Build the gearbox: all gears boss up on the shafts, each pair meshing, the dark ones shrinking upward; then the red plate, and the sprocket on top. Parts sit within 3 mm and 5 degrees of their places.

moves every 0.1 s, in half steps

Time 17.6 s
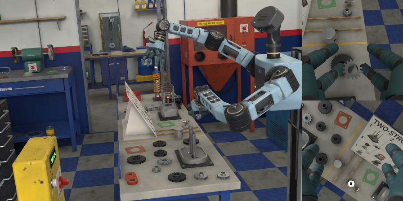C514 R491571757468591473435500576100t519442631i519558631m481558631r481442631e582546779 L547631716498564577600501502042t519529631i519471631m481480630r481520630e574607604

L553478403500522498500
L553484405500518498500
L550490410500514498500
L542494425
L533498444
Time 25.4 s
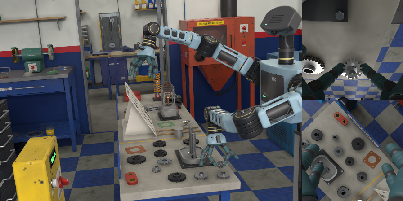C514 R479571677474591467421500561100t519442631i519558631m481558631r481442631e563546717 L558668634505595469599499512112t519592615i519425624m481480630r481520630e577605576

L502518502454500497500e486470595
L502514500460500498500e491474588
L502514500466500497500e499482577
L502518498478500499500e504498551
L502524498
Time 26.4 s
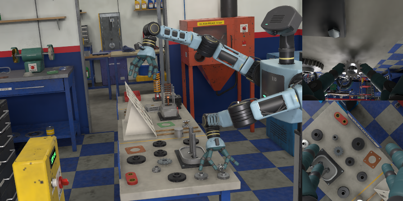C514 R479571677474591467421500561100t519442631i519558631m481558631r481442631e562546717 L558673634505584446599502513112t519592615i519420622m481480630r481520630e576601594

Li500502503
Li500503503m500489500r500511500
Li500501502
Li500497499m500490499r500510499
Li500493496m500493500r500507500
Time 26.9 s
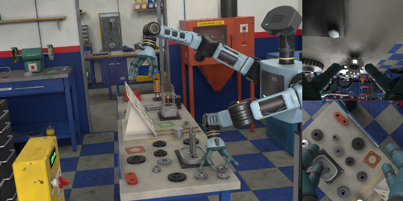C514 R479571677474591467421500561100t519442631i519558631m481558631r481442631e563546717 L558673634505584446599502512112t519592615i519418623m481471630r481529630e576601594

Li500489492m500499500r500501500
Li500488490m500501500r500499500
Li500490491m500502500r500498500
Li500493493m500502500r500498500
Li500498498m500501501r500499501
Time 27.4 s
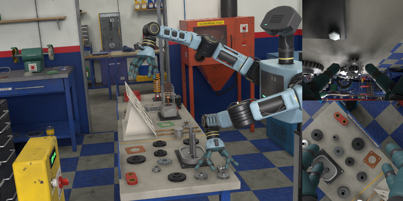C514 R479571677474591467421500561100t519442631i519558631m481558631r481442631e563546717 L558674634506584446599501512112t519592615i519405612m481471630r481529630e576602594

Li500502502r500499501
L502500498i500503503
hold
hold
hold
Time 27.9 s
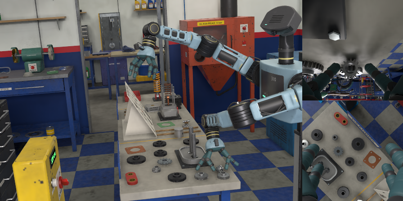C514 R479571677474591467421500561100t519442631i519558631m481558631r481442631e563546717 L558674634506584446599500512112t519592615i519408615m481471631r481528631e576602594

hold
L500498500504500499500
L496498501510500500500
L496498501518500501500
L498496500526500502500
L502492498536500503500
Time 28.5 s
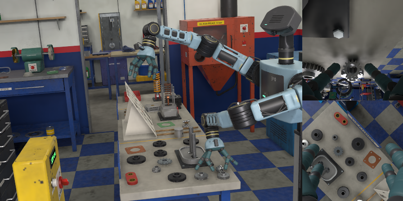C514 R479571677474591467421500561100t519442631i519558631m481558631r481442631e563546717 L557674634506589455599499512112t519592615i519408615m481471631r481528631e575601590

L503490496542500504500
L503490494545500507500
L503490494547500507500
L503490494550500505500
L503490494550500505500
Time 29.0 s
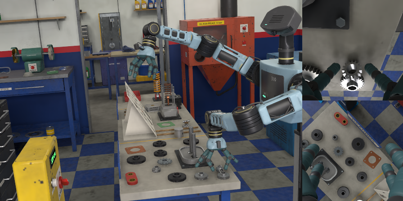C514 R479571677474591467421500561100t519442631i519558631m481558631r481442631e563546717 L557672634502599485599500512112t519592615i519408615m481471631r481528631e576600572

L503490492550500505500
L503490492548498505500
L503490492548498505500
L501490492550500505500
L503492490550500505500
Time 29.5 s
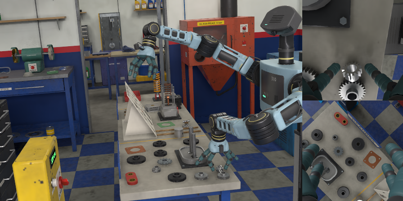C514 R479571677474591467421500561100t519442631i519558631m481558631r481442631e563546717 L557670634498598519599499512112t519592615i519408615m481471631r481528631e583602554

L503494490550500505500
L503494490550500505500
L503494490548500505500
L502494488547498507500
L504496488549498507500
